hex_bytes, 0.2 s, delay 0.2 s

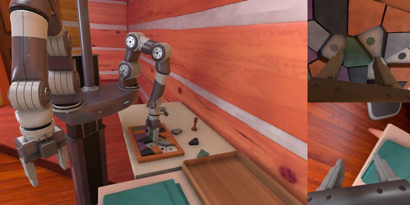R -269 363 349, -1 100 1, 60 0 80, 65. L 26 573 860, 0 100 0, 38 0 -93, 68. Base. Camera 614, 2 38 93, 100 -5 0

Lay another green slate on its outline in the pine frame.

8008008008008008004EF8727AA7CD7FD8047922B7800800800
